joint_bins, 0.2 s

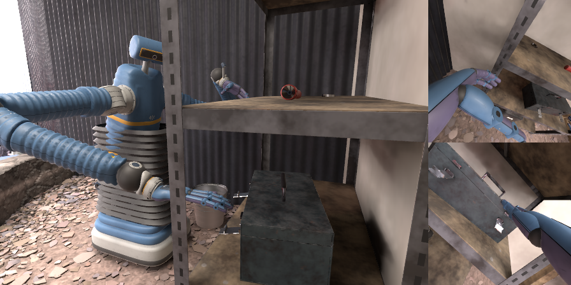R joints -52 91 46 111 0 -16 88, 721 -592 76, 48 5 -87, 87 10 49, 33, tips 65 118 85, 27 160 111, 4 171 119, -18 162 113. L joints 77 46 -34 142 58 -92 133, 601 92 421, 28 -83 -48, -82 -46 32, 116, tips 15 27 139, 23 -111 142, 6 -111 142, -11 -111 137. Torso joints 122. Camera 1031 -1158 454, -39 90 -20, 92 40 -1

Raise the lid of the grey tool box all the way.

123 132 127 126 103 127 154 67 128 128 128 128 128 128 128 128 128 128 128 128 128 128 128 128 128 128 128 255 128 128 128 128 128 128 128 128 128 128 128 128 128
